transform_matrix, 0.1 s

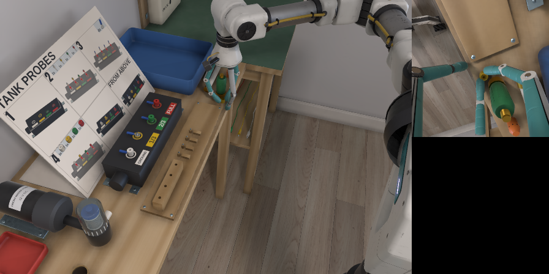R 514 -370 15, 0 0 -100, 71 -71 0, 26, tips 0 -31 200, 11 6 200, -11 7 200. Base. Camera 204 397 741, 29 -61 -73, -90 -44 1
matrix: 0.706 0.708 0.002 0.514 0.708 -0.706 0.002 -0.370 0.003 0.000 -1.000 0.015; gripper: 0.026; thumb: 0.000 -0.031 0.200; index: 0.011 0.006 0.200; middle: -0.011 0.007 0.200
base: 0.000 0.000 0.000

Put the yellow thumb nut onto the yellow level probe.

matrix: 0.706 0.708 0.003 0.515 0.708 -0.706 0.003 -0.370 0.004 0.000 -1.000 0.026; gripper: 0.010; index: 0.004 0.005 0.198; middle: -0.004 0.006 0.198
